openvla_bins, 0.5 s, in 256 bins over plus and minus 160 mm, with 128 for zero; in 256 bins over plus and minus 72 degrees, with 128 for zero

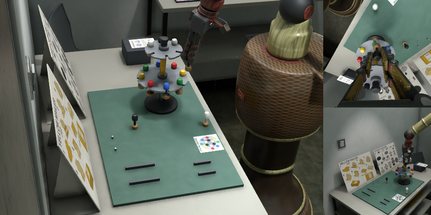R 101 -185 1697, -25 69 68, -56 47 -68, 22. Base. Camera 1146, 4 -80 -60

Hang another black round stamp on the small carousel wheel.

123 106 146 127 133 132 34 128 128 128
